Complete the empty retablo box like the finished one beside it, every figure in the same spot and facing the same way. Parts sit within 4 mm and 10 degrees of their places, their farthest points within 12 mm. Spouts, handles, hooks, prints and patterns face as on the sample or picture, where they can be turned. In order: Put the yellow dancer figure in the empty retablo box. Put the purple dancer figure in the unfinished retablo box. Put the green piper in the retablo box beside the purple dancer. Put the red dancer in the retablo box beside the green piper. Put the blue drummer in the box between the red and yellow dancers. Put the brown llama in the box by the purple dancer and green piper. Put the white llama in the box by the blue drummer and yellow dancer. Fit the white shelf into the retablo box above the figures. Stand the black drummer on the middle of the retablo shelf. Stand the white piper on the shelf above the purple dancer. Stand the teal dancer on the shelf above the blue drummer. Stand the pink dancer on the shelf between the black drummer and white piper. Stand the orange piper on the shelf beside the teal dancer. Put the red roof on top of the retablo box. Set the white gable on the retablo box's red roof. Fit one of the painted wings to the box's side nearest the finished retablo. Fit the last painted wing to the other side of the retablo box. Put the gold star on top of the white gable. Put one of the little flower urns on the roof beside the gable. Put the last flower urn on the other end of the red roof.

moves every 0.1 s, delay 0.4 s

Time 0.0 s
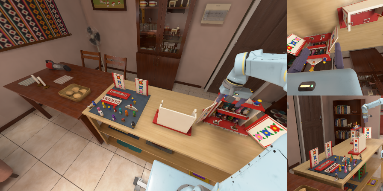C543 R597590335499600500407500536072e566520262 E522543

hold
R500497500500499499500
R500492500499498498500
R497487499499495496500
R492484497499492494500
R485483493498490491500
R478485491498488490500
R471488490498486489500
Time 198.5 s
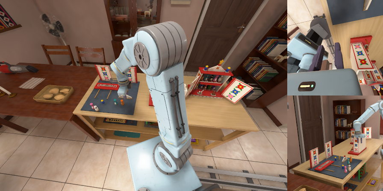C549 R470623357504600494505506600029e510524307 E481549

R470510499500488501500
R462514499500486502500
R457516500500483502500
R455519502500482502500
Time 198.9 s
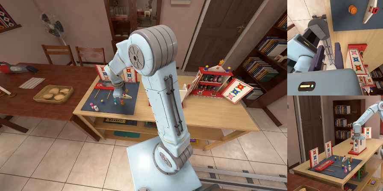C549 R462626356503600495493505600029e507527310 E481549

R454521503500482502500
R455521505500482502500
R455522507500481503500
R455524509501482503500
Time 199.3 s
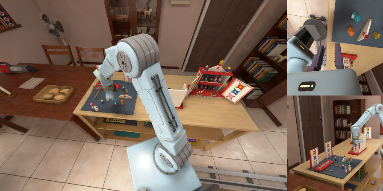C549 R444632356502600495470505595029e497533315 E481549

R455524509501482502500
R454524507500482502500
R456524506500483502500e474540515
R462521502500485502500
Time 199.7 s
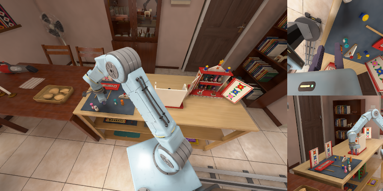C549 R424642358500600495445504583029e484544323 E481549

R470518497500488502500
R481512494501493502500
R491506493501497501500
R497501495
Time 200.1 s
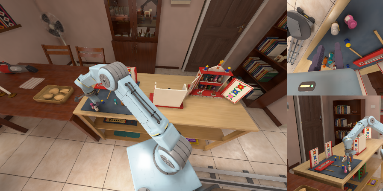C549 R405652360498600495425502566029e472561330 E481549

R499501497
hold
hold
hold
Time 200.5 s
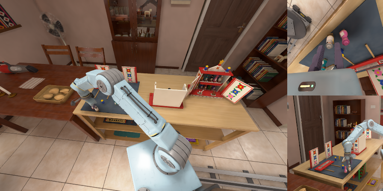C549 R398657358497600495419500558029e466569330 E481549

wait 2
R502500501498500501500
R503500502497501503500
R506501503495501505500
R508501503493502507500
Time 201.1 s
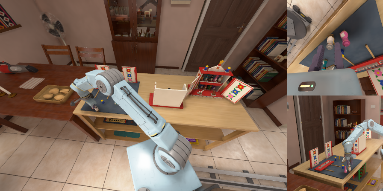C549 R398657357497600495419500558029e466569330 E481549

R508503503492502507500
R507505502493502506500
R504510500495501504500
R502512500497500502500
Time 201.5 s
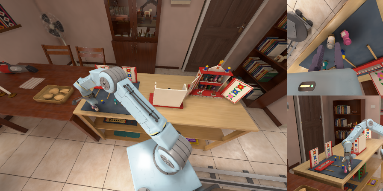C549 R400657358491599489420500559029e469568333 E481549

R501512499
R501509498
hold
R500501499
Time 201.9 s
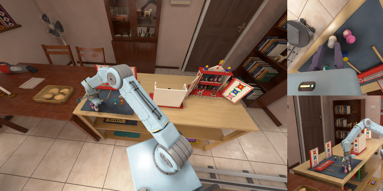C549 R402660359484597480421499561029e474568339 E481549

R500500500500500500471
hold
R500500500
hold
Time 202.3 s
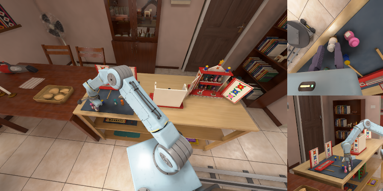C549 R402663358483597480421499561029e474570340 E481549

hold
hold
hold
R500497500
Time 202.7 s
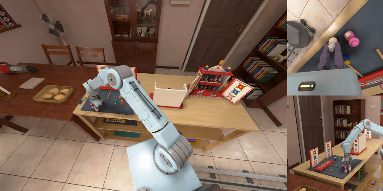C549 R402663358484597480421499561014e474570340 E481549

R500494500
R500489500
R500487500
R500489500
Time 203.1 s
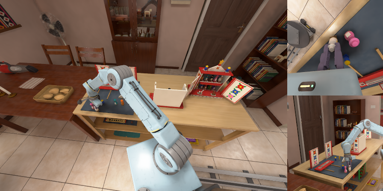C549 R402663358484597480421499561013e474570340 E481549

R500492500
R500496500
hold
hold
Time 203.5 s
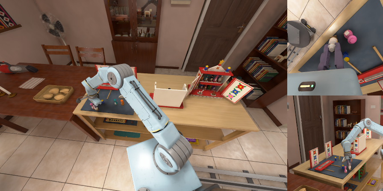C549 R402658358483597480421499561013e475568339 E481549

R502496503500501500500
R506491507500502500500
R511484512500504500500
R515478517500505501500
R521471522500506501500
